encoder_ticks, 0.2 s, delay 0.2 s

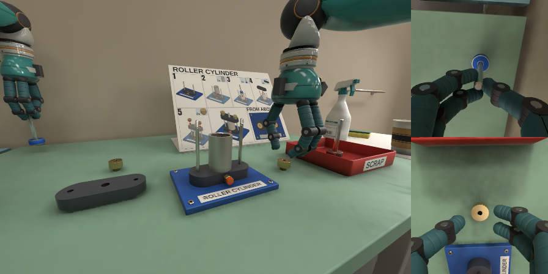R joints 104 63 -71 105 94 -89 -138, 497 -159 52, 1 0 -100, -91 -41 -1, 33, tips 0 -26 145, 12 25 146, -12 24 146. L joints 115 71 -96 39 -71 91 17, 610 507 110, -1 1 -100, 91 41 -1, 0, tips 0 10 144, 12 -10 146, -12 -2 144. Torso joints 409. Base. Head 1 13. Camera 193 2 141, 97 2 -22, 2 -100 0
3231,2767,1238,3245,3116,1035,473,33,0,-26,145,12,25,146,-12,24,146,3354,2851,958,2496,1242,3087,2240,0,0,10,144,12,-10,146,-12,-2,144,409,0,0,2048,2064,2194

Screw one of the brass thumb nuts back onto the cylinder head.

3229,2766,1239,3246,3116,1037,468,33,0,-26,145,12,25,146,-12,24,146,3354,2852,958,2497,1242,3087,2240,0,0,5,143,12,-1,143,-12,-2,144,410,0,0,2048,2064,2194
